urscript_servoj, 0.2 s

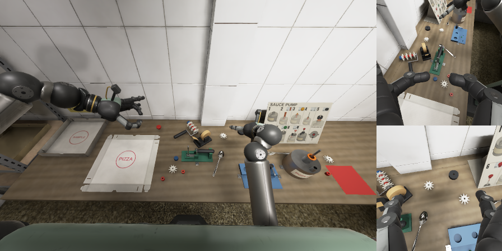R joints 2 4 -3 128 42 -83 56, 565 -303 1131, 71 -10 -70, -10 -99 3, 126, tips 0 -74 145, 23 102 129, 0 72 147, -23 102 129. L joints 47 73 -31 120 -63 27 155, 482 192 1289, 18 -79 -59, -98 -22 0, 29, tips 0 25 129, 23 -101 130, 0 -22 131, -23 -103 129. Torso joints 928. Base. Camera 130 1 1652, 65 1 -76, 1 -100 0
servoj([0.0380, 0.0680, -0.0556, 2.2273, 0.7266, -1.4402, 0.9848]) # right
rq_move(0) # right
set_thumb([0.000, -0.074, 0.145]) # right
set_index([0.023, 0.102, 0.129]) # right
set_middle([0.000, 0.072, 0.147]) # right
set_ring([-0.023, 0.102, 0.129]) # right
servoj([0.8176, 1.2670, -0.5425, 2.0919, -1.1004, 0.4725, 2.7109]) # left
rq_move(196) # left
set_thumb([0.000, 0.025, 0.129]) # left
set_index([0.023, -0.101, 0.130]) # left
set_middle([0.000, -0.022, 0.131]) # left
set_ring([-0.023, -0.103, 0.129]) # left
set_torso([0.928])
set_base([0.000, 0.000, 0.0000])

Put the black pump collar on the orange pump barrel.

servoj([0.1051, -0.0563, 0.0615, 2.0826, 0.6741, -1.3578, 0.9136]) # right
rq_move(31) # right
set_thumb([0.000, -0.064, 0.145]) # right
set_middle([0.000, 0.062, 0.147]) # right
servoj([0.8184, 1.2660, -0.5432, 2.0907, -1.1012, 0.4724, 2.7103]) # left
rq_move(195) # left
set_index([0.023, -0.102, 0.129]) # left
set_ring([-0.023, -0.102, 0.130]) # left
set_base([0.000, 0.000, 0.0002])
